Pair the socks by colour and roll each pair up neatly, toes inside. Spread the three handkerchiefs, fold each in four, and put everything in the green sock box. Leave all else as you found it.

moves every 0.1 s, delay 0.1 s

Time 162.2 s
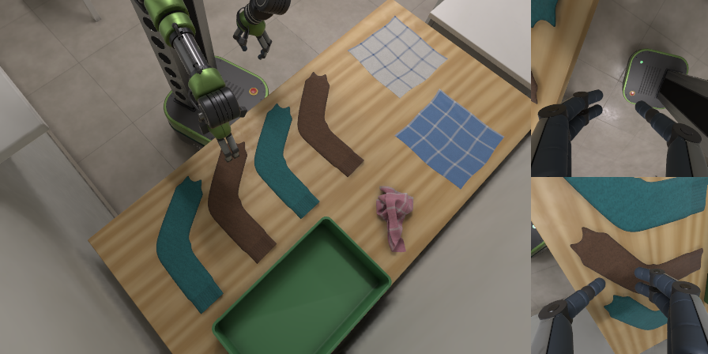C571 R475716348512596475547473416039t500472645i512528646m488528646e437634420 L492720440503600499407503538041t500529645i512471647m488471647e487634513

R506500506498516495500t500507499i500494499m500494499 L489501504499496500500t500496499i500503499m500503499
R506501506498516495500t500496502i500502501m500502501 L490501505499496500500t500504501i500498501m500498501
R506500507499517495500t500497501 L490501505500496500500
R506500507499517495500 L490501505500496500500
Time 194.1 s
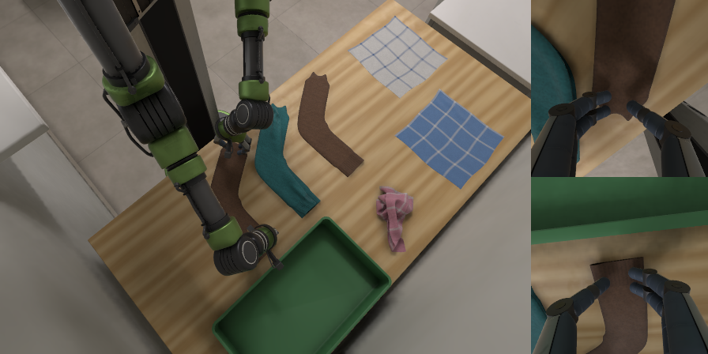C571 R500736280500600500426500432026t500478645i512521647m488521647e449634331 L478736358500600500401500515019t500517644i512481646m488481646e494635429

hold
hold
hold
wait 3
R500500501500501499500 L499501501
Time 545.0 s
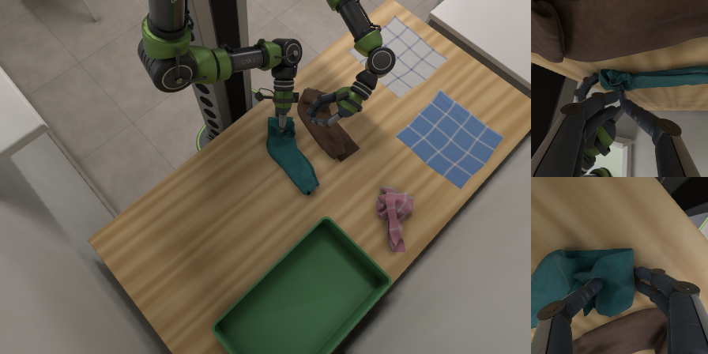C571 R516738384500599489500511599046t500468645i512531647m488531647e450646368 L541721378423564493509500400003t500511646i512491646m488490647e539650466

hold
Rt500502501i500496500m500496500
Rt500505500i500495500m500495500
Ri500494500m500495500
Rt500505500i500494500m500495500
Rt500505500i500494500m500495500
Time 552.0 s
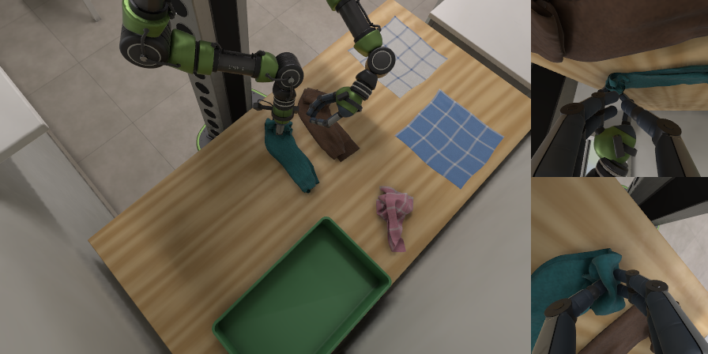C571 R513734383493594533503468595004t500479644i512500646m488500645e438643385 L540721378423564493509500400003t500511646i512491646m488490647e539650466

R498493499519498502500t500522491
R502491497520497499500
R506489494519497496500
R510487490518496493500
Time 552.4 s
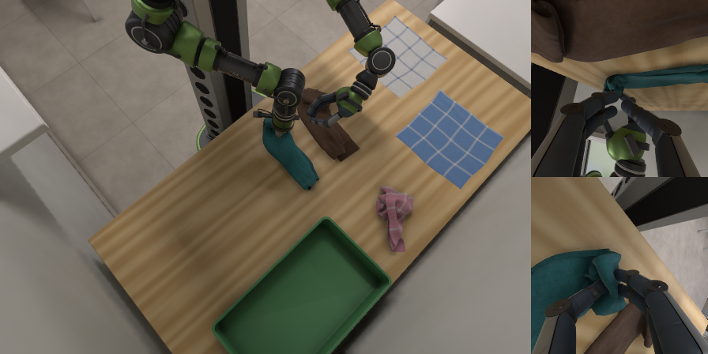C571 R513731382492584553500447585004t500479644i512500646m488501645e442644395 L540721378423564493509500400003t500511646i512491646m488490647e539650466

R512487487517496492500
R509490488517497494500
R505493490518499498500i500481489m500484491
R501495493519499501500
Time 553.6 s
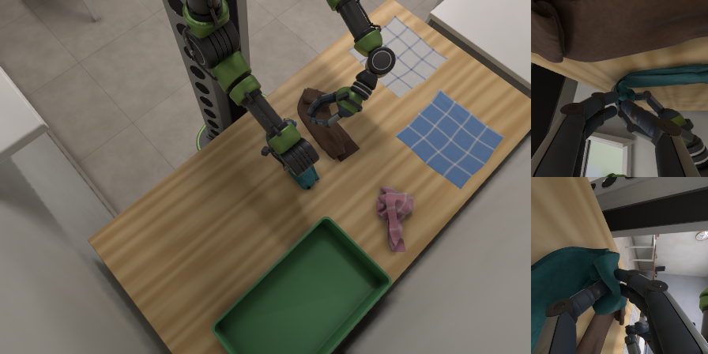C571 R517726371479536591492407535003t500481643i512500647m488501646e475651384 L540721378423564493509500400003t500511646i512491646m488490647e539650466

R501508480501488500500
R501507486495491498500
R503505490493494497500
R502503495
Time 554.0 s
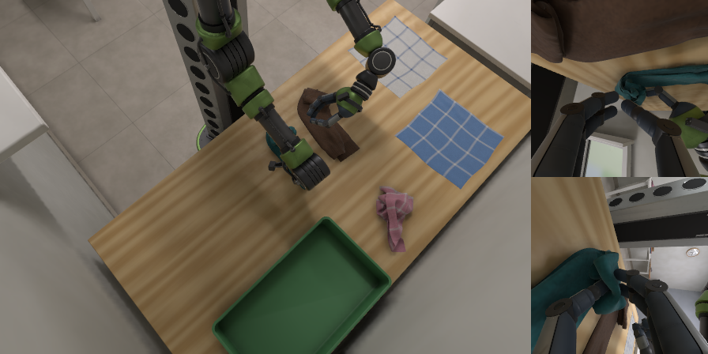C571 R517728365469536588488407534003t500481643i512500647m488501646e480651378 L541721378423564493509500400003t500511646i512491646m488490647e539650466

R501501498497499499500
hold
hold
hold
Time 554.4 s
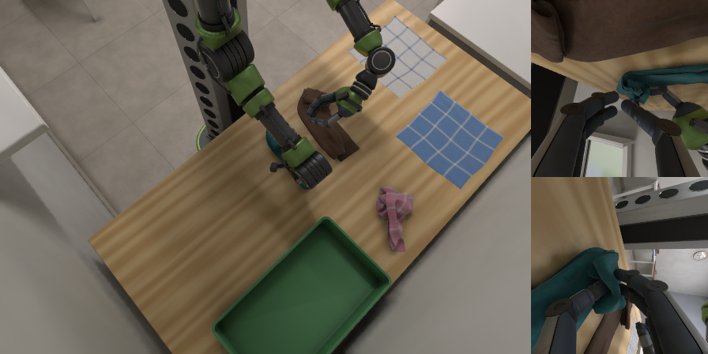C571 R517729364468540586486408538003t500481643i512500647m488501646e480651378 L540721378423564493509500400003t500511646i512491646m488490647e539650466

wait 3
R499500501
hold
R499500501
hold
hold
R499500501499500499500
R499500501497500499500
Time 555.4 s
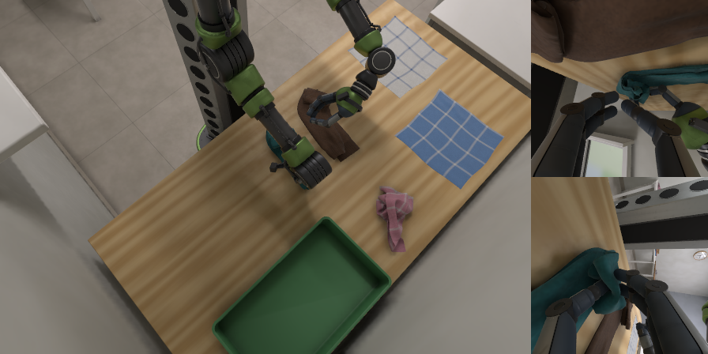C571 R517729364468540586486408538003t500481643i512500647m488501646e480651378 L540721378423564493509500400003t500511646i512491646m488490647e539650466

R499501502495500498500
R499502502493500497500
R500502502492500497500
R500502502491500496500
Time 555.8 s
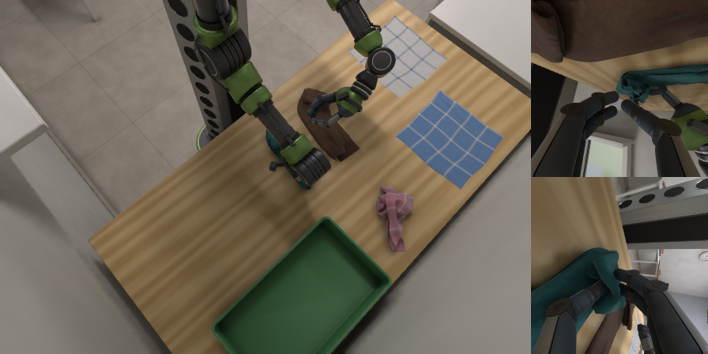C571 R517730364469546583484411543003t500481643i512500647m488501646e477651382 L540721378423564493509500400003t500511646i512491646m488490647e539650466

R499502502491500497500
R499502502491500497500
R499502502493500497500
R500501502495500497500
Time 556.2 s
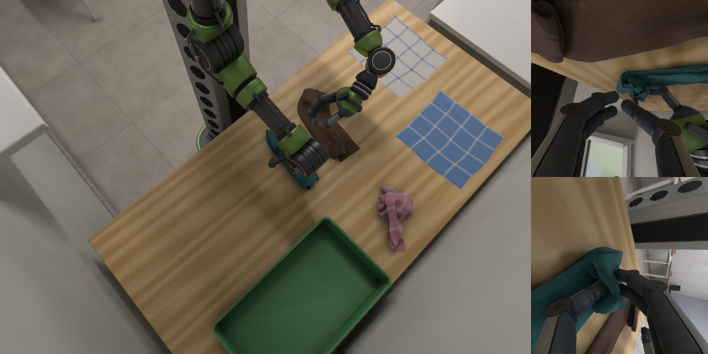C571 R517731364471555579481416551003t500481643i512500647m488501646e474651385 L540721378423564493509500400003t500511646i512491646m488490647e539650466

hold
hold
hold
R499499500
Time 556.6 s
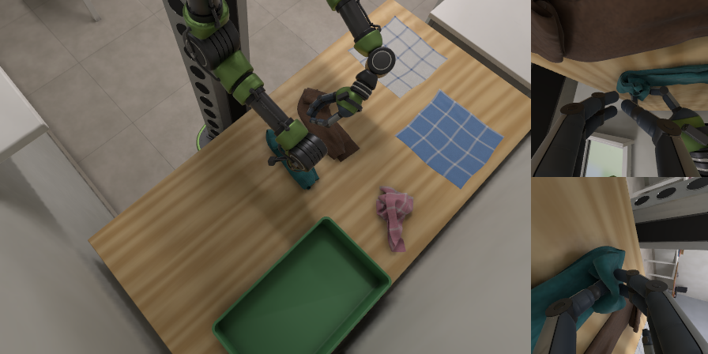C571 R517731364472559576479419555003t500481643i512500647m488501646e472651387 L541721378423564493509500400003t500511646i512491646m488490647e539650466

R500498499t500515495i500490493m500492494
R500497498t500506500i500507498m500507499
R501496496t500499502i500517500m500517501
R502497495t500497502i500518500m500517501
R503497493t500496502i500516500m500515501
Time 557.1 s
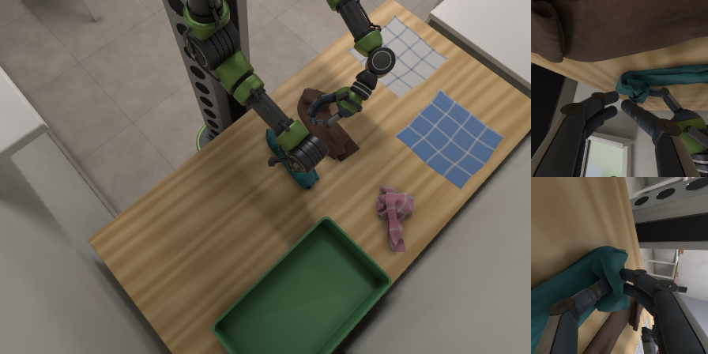C571 R517730363472559576479419555013t500482644i512511646m488512646e472651386 L540721378423564493509500400003t500511646i512491646m488490647e539650466

R503498493i500507500m500506500
R502498492i500502500m500501500
R502498493i500499501
R502497493
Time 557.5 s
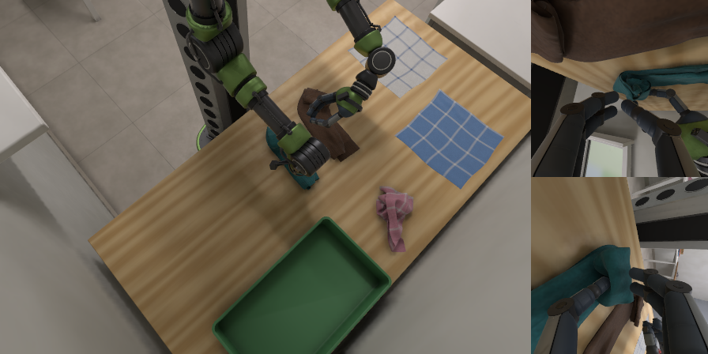C571 R519730360472559576479419555025t500478646i512521646m488521646e474651384 L541721378423564493509500400003t500511646i512491646m488490647e539650466

R502497493i500499500
R503497493
R503497493
R502497494
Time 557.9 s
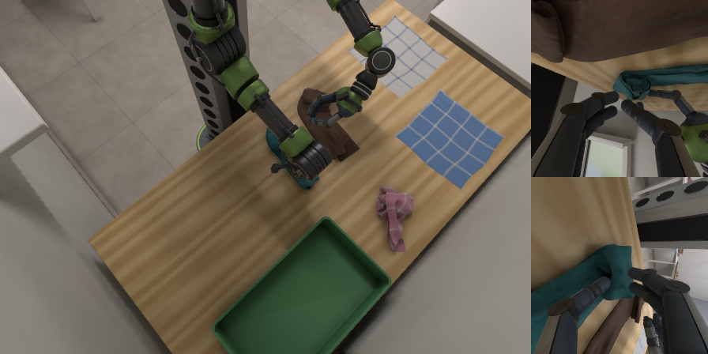C571 R520729358472559576479419555025t500478646i512520646m488520646e475651383 L540721378423564493509500400003t500511646i512491646m488490647e539650466

R501497496
R501498497
hold
hold
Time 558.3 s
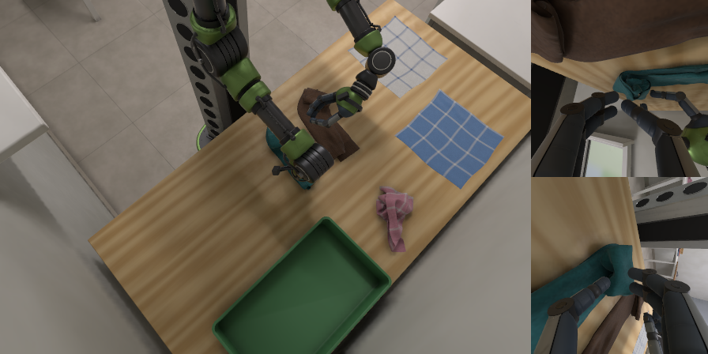C571 R520728356472559576479419555025t500478646i512520646m488520646e476651382 L540721378423564493509500400003t500511646i512491646m488490647e539650466

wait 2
R500499501499500500500i500501500
R499499501497500499500t500491499i500509500m500509500
R499498501495500498500t500483499i500517500m500517500
R499497501492500496500t500476500i500524500m500524500
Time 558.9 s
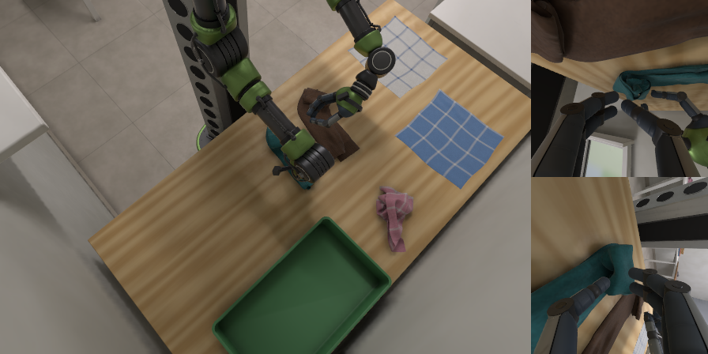C571 R520728356472559576479420556028t500476646i512522646m488522647e476651382 L540721378423564493509500400003t500511646i512491646m488490647e539650466

R500496502489500495500t500474500i500526500m500526500
R500494503487500494500t500482500i500519500
R499493505485500494500
R499492506485500494500
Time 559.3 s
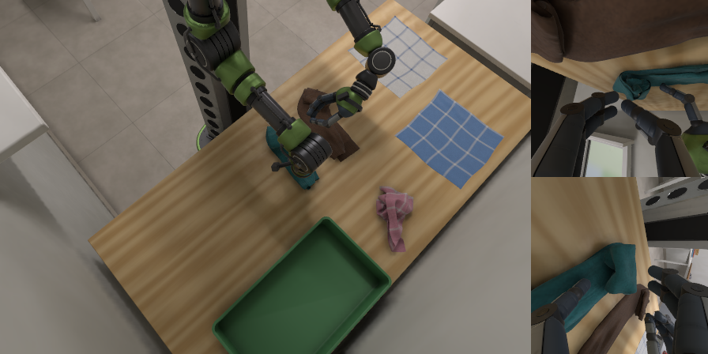C571 R520727356475569568475428564085t500448646i512550647m488550647e471651387 L540721378423564493509500400003t500511646i512491646m488490647e539650466

R498492507484501495500
R496493509484501495500
R493495511484501496500
R491498513484501496500
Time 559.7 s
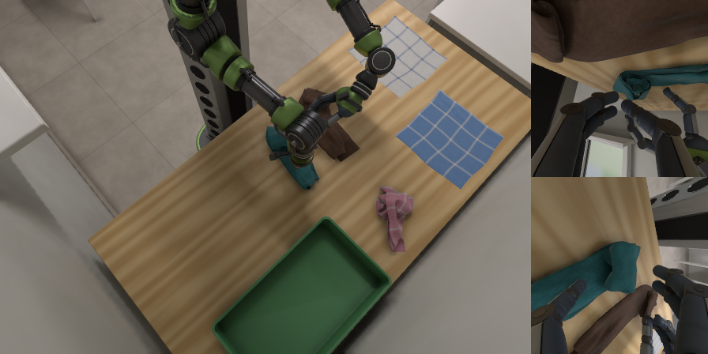C571 R520725358481583552471445578091t500445646i512554647m488553647e459649396 L540721378423564493509500400003t500511646i512491646m488490647e539650466

R490500513484501496500
R491501513484500496500
R492501511484500495500
R495500510484500494500
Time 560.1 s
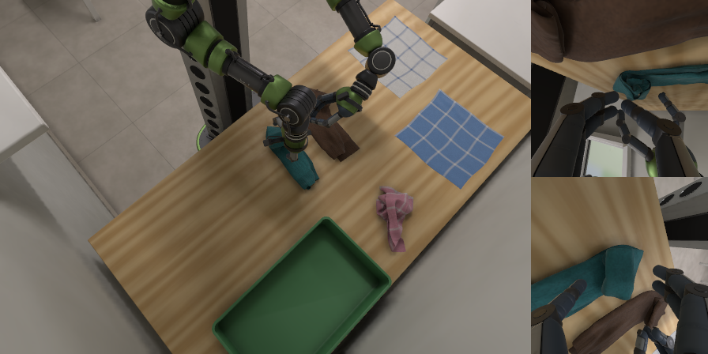C571 R517725361485591537470460586091t500445646i512554647m488553647e449646399 L540721378423564493509500400003t500511646i512491646m488490647e539650466

R497499509485500493500
R501498509485499493500
R503498509485499493500
R504501511485499493500
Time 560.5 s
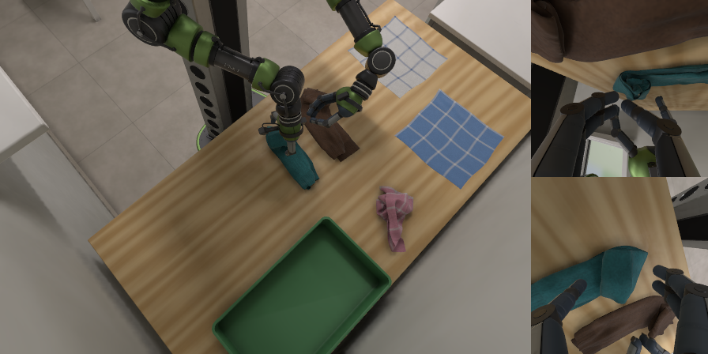C571 R516725364491598520468478592091t500445646i512554647m488553647e438642396 L540721378423564493509500400003t500511646i512491646m488490647e539650465

R502505512485499493500
R499509511486499494500
R496510509487500494500
R496509505489500495500
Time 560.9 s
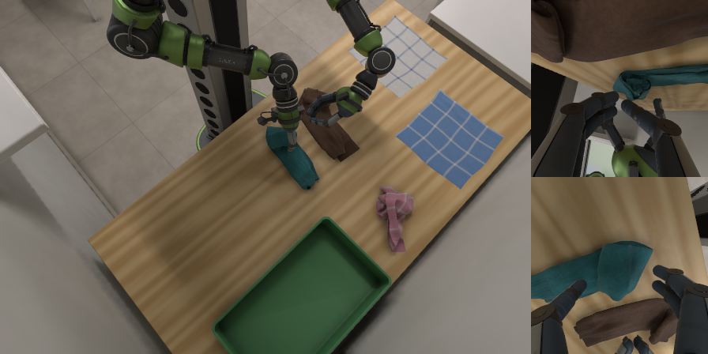C571 R518726367498600502465498594091t500445646i512554647m488553647e432640384 L540721378423564493509500400003t500511646i512491646m488490647e539650466

R496507503491500496500
hold
hold
R499500501499501500500
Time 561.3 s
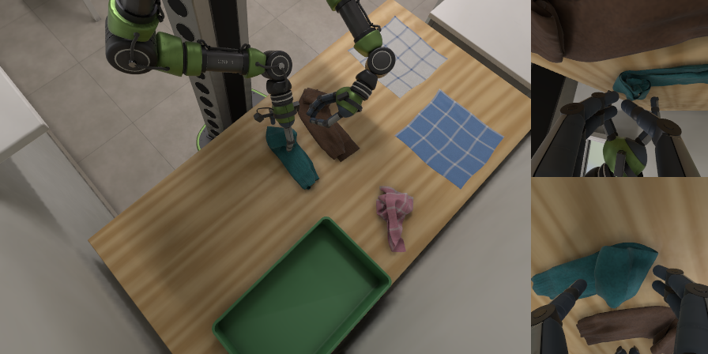C571 R517729367503599490465510593091t500445646i512554647m488553647e431640375 L540721378423564493509500400003t500511646i512491646m488490647e539650466

hold
hold
hold
R500500501500502500500
R499500501500505500500
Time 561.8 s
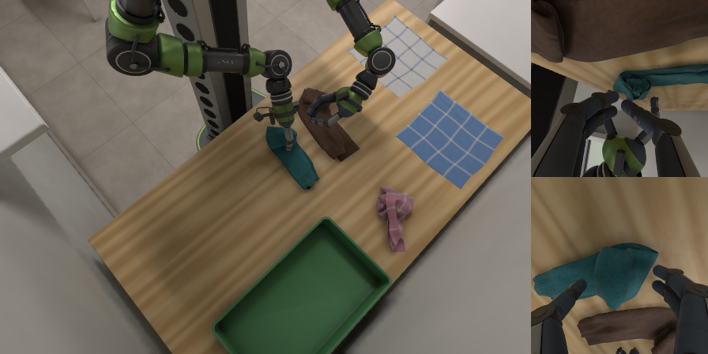C571 R516729367503599489466511593091t500445646i512554647m488553647e432640375 L540721378423564493509500400003t500511646i512491646m488490647e539650466

R498500500500508500500
R498501500500511500500
R498503500500513500500
R498504500500515500500
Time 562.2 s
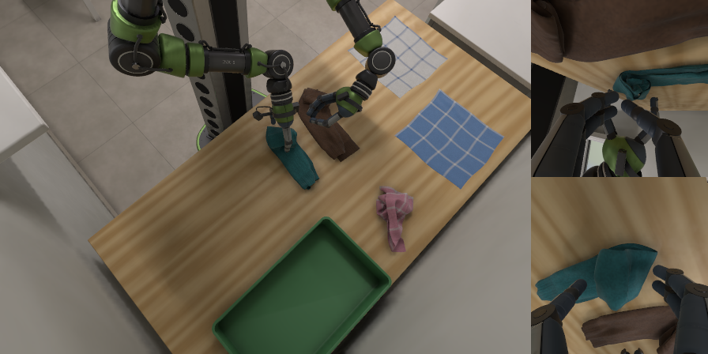C571 R516730367502599489475511596091t500445646i512554647m488553647e434641375 L540721378423564493509500400003t500511646i512491646m488490647e539650466

R498505499500514500500
R499507499500513500500
R500511500500509500500
R500514500500506500500
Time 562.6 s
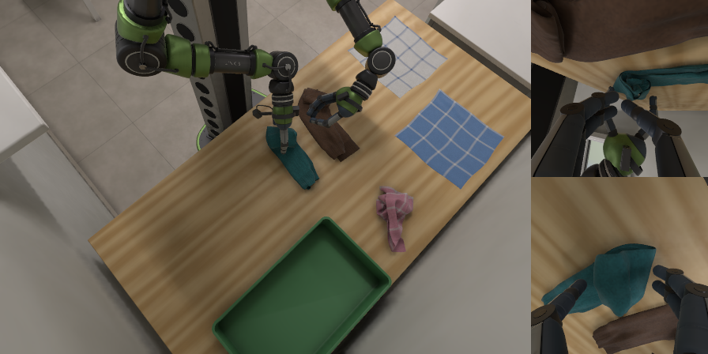C571 R516731367501599489490511599091t500445646i512554647m488553647e436642376 L540721378423564493509500400003t500511646i512491646m488490647e539650466

R500515500500503500500
R500513500500502500500
hold
hold
